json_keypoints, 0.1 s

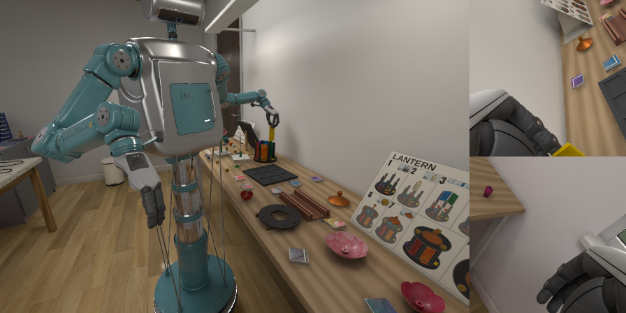R 400 -387 242, 0 0 -100, 97 -25 0, 30, tips 15 25 124, 21 69 125, 4 70 126. L 98 668 245, 4 0 -100, -99 10 -4, 0, tips 15 -38 124, 22 -51 126, 4 -53 125. Base. Camera 792 -584 499, -60 74 -31, 78 63 -3
{"right": {"points": [399.8, -387.3, 362.2, 375.6, -380.8, 242.3, 423.6, -393.5, 242.2], "thumb": [14.9, 24.7, 124.3], "index": [21.3, 69.1, 125.3], "middle": [4.2, 69.6, 125.5]}, "left": {"points": [93.1, 668.0, 365.0, 88.5, 668.5, 244.6, 108.4, 666.5, 245.5], "thumb": [14.8, -38.0, 123.7], "index": [21.8, -51.1, 125.5], "middle": [3.8, -53.1, 124.7]}, "base": [0.0, 0.0, 0.000]}

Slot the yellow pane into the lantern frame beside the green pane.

{"right": {"points": [399.8, -387.1, 362.2, 375.5, -380.6, 242.3, 423.7, -393.3, 242.2], "thumb": [14.8, 24.5, 124.4], "index": [21.3, 69.2, 125.3]}, "left": {"points": [90.6, 668.4, 354.8, 88.9, 668.0, 234.4, 108.8, 666.9, 235.8], "thumb": [17.0, -52.5, 118.1], "index": [20.3, -40.9, 121.3], "middle": [4.2, -49.6, 122.9]}}
